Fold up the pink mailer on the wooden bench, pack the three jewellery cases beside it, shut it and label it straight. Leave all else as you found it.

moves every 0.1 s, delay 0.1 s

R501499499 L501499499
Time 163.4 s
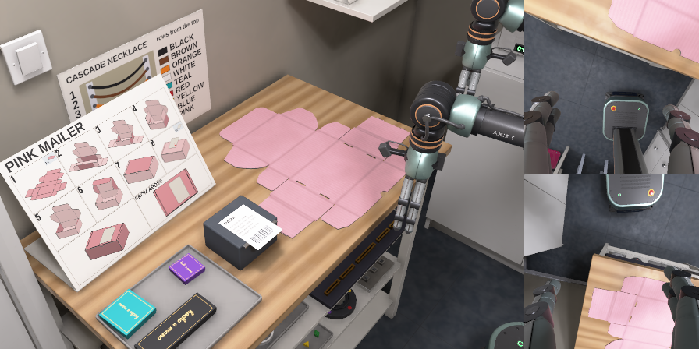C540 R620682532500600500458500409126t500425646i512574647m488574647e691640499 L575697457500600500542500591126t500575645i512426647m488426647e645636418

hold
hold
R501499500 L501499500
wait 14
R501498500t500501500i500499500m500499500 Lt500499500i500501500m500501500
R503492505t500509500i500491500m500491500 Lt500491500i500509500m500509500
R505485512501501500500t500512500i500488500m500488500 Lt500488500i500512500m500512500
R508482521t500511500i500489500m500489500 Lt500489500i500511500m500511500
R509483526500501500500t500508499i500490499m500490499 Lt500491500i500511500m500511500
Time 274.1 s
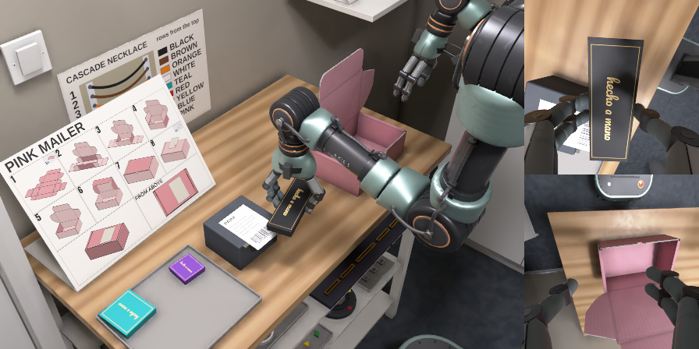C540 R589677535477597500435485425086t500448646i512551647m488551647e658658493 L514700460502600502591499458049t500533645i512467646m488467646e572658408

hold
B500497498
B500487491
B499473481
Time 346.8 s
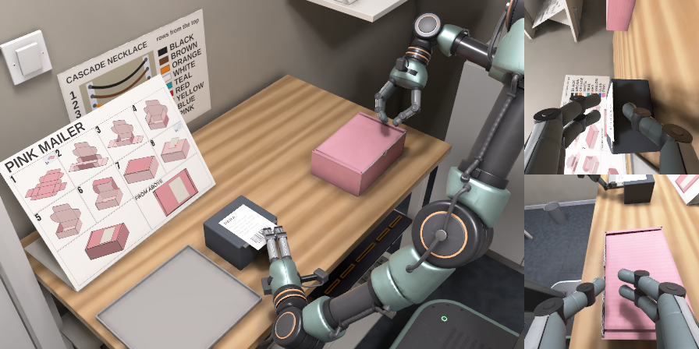C540 R577696529459569441422507562013t500485643i512515645m488516645e663659513 L502711443482508598501600492027t500523646i512479647m488479646e566647390

Rt500496502 L497499505
hold
hold
Rm500501500 L501499499
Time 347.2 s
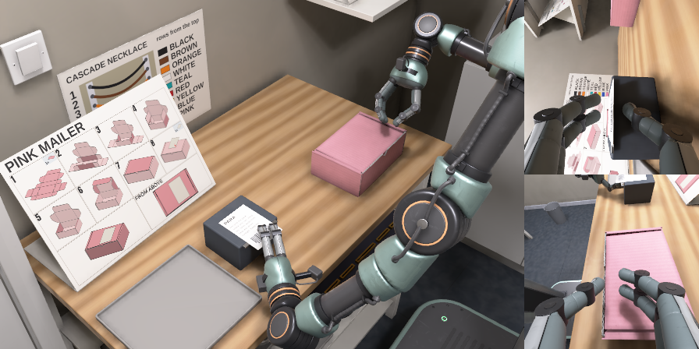C540 R577695528459569441422507562018t500482645i512517646m488517647e663659513 L500711445482505598501600495027t500523646i512479647m488479646e562647395

hold
hold
R501499501
R501499501 L500499500
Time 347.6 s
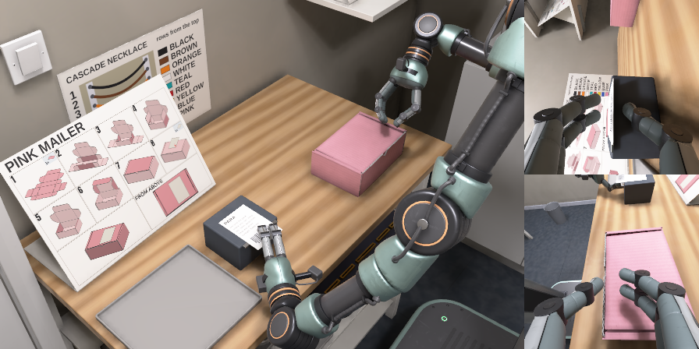C540 R577695528459569441422507562020t500481645i512518647m488518647e663659513 L500711445482506598501600495027t500523646i512479647m488479646e562647395

hold
hold
R500500502t500501500i500498500m500498500 Lt500498500i500502500m500501500
R499500502499500501500 Lt500494500i500505500m500504500
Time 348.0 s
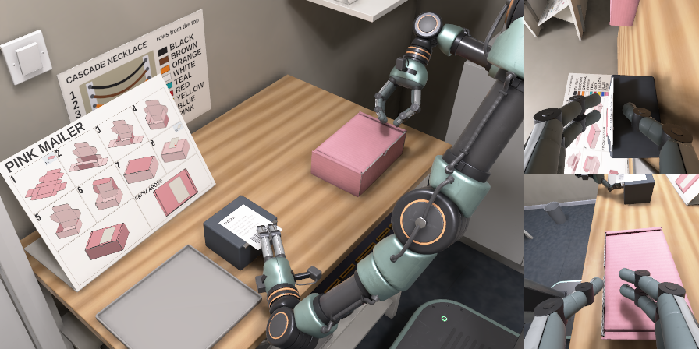C540 R577695529459569441422507562020t500481645i512518647m488518647e662659513 L500711445482506598501600495027t500523646i512479647m488479646e561647395

R497499503498501502500t500505498i500495498m500495498
R495499504498501503500t500501500i500499500m500499500 Lt500494500i500505500m500504500
R495500504498501503500t500505499i500496499m500496499 Lt500494500i500505500m500504500
R496500504498501503500t500500501i500500501m500500501 Lt500495500i500505500m500504500
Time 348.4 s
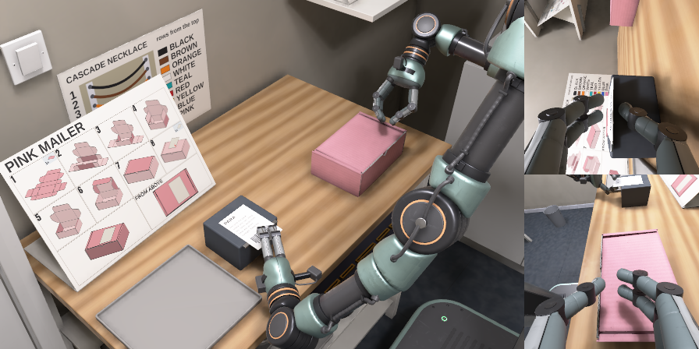C540 R575695530457567440422506562013t500484644i512514646m488514646e662659515 L500711445482506598501600495017t500517646i512483647m488482646e561647395

R495500504498501502500t500502499i500498499m500498499 Lt500495500i500505500m500504500
R495499504498501502500t500498501i500501501m500501501 Lt500494500i500505500m500505500
R495499504498501503500t500499501 L501498500t500495500i500505500
R495500504498501503500 Lt500494500i500505500m500505500
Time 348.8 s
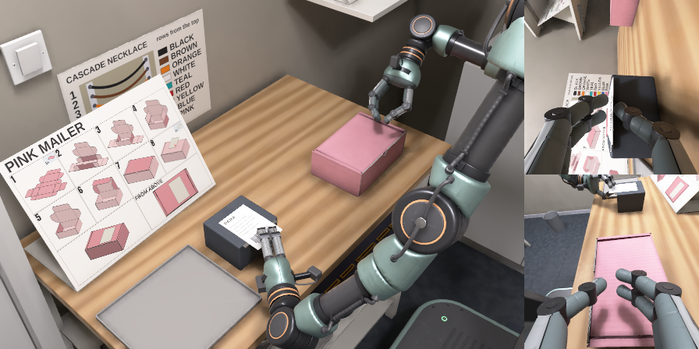C540 R572696532453563438423506563012t500485645i512514646m488514646e661659518 L500711445482506598501600495004t500510646i512489647m488488646e562647395

R495500504498501503500 L501497500i500505500m500505500
R495500504498501503500 L501496500i500501500m500505500
R495500504498501503500 L501495500t500499499m500505500
R495499504 L501492501t500495498i500504498m500501499
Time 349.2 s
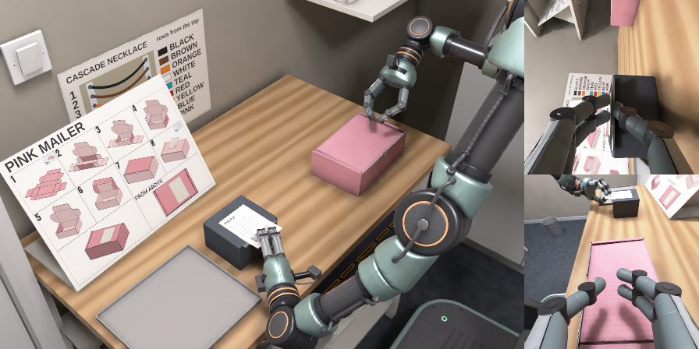C540 R569696533450560437423504564014t500484646i512514647m488515647e660658520 L500710445482506598501600495000t500507646i512491648m488492647e562647394

R495500504498501502500 L500488501t500490495i500509496m500504497
R495500504498501503500 L500483503t500485493i500512495m500507496
R496499504498501503500 L502474509501502500500t500482491i500511495
R497498504498501503500 L506467514500503499500m500505498
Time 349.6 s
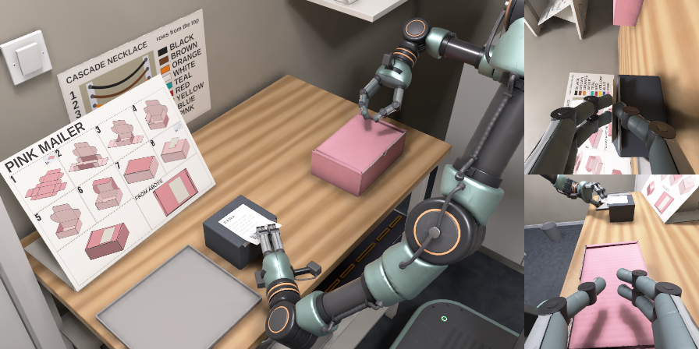C540 R566696535448556436424504565014t500484646i512514647m488515647e659658523 L499707445482506598502600494000t500509647i512496646m488496645e566646388

R496500504498501502500 L515474521498502498500t500485493i500509496m500507497
R495500503498501502500 L523482530498501497500m500508497
R495500504498501503500 L528488535499501497500
R495500504499501503500 L529491536499502497500
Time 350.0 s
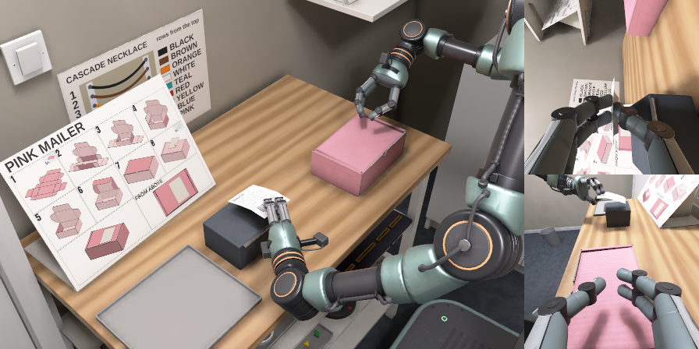C540 R564696536445552435425503566014t500484646i512514647m488515647e658658525 L505696455485509599505600492000t500507646i512495646m488495645e574643377

R495500504499501502500 L529493537498501497500
R495499504498501502500 L529494538498501496500
R495499504498501503500 L528495538498500496500
R495500504498501503500 L527495538497500496500
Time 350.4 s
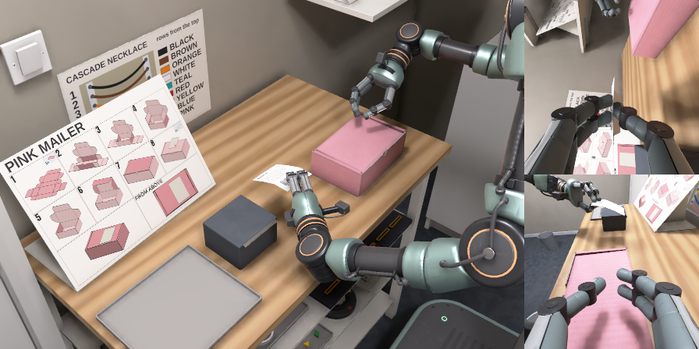C540 R561696538442548434426502567014t500484646i512514647m488515647e656657527 L517693471487512598510599489000t500507646i512495646m488495645e583645377

R495500504498501503500 L528495538497500496500
R495500504498501502500 L527496537497500496500
R495499504498501502500 L527496539497500496500
R495500503498501503500 L526496539498501496500
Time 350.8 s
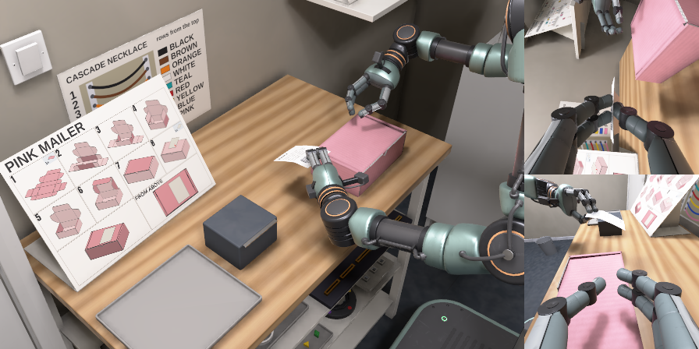C540 R558696540440544434426501568014t500484646i512514647m488515647e654656529 L529692488488517598516598485000t500507646i512495646m488495645e594651385

R494500503498501503500 L526497538498501496500t500486493m500509496
R494499504498501503500 L527497539497500496500
R495499504498501502500 L526497539497500497500
R495500503498501502500 L525498538497500497500
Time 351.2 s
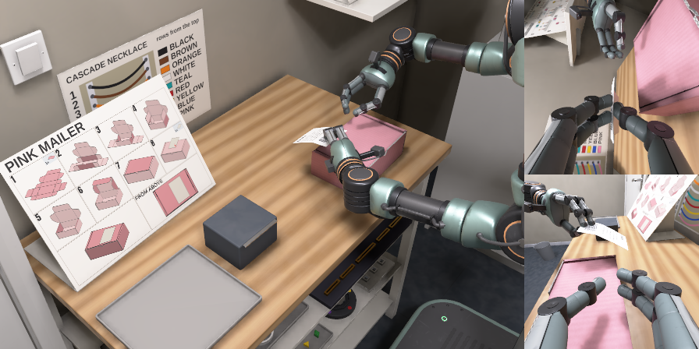C540 R555696542437539433427500569014t500484646i512514647m488515647e652655531 L540691505488521597523596482000t500507646i512495646m488495645e606656400

R495500502499500502500 L521499532498500497500
R497499501499500502500 L514499522499501498500
L508499512499501498500
R500499499
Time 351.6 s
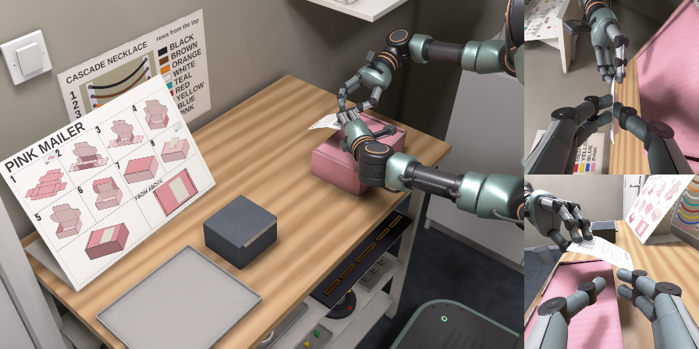C540 R553697543436536432428500569014t500484646i512514647m488515647e650654533 L549690519489524596526594480000t500507646i512495646m488495645e615657415

R500499499
hold
hold
hold
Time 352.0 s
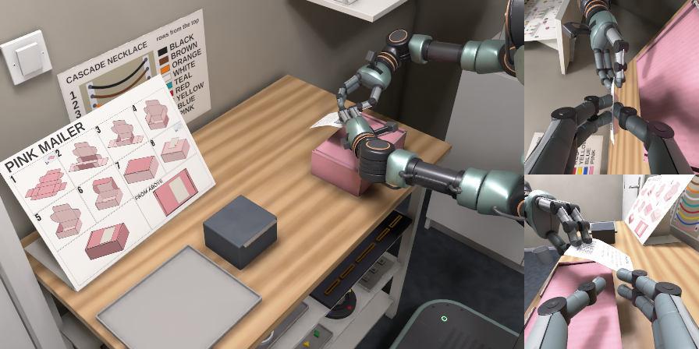C540 R553697543435536433428500569014t500484646i512514647m488515647e650654533 L549690520490525596527594479000t500507646i512495646m488495645e616657416

hold
R500499498
hold
Lt500487494m500510495
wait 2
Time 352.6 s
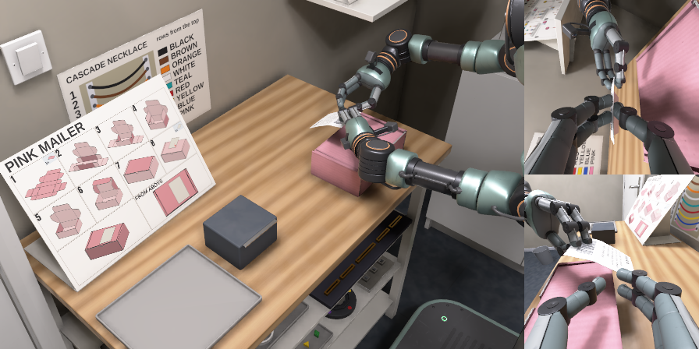C540 R553697543435536433428500569014t500484646i512514647m488515647e649654533 L549690520490525596527594479000t500507646i512495646m488495645e616657416

B499498501
B495489505
B488475511
B482462516
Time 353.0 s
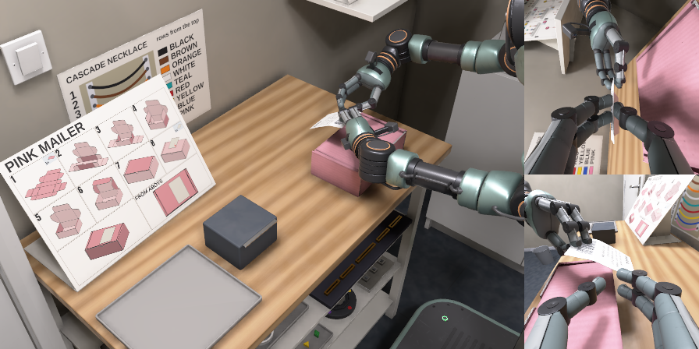C540 R554697543436536432427500568014t500484646i512514647m488515647e653654535 L550691520489524596528594479000t500508647i512495646m488495645e621657418

B479456518
B479456517
B483466514
B490480509
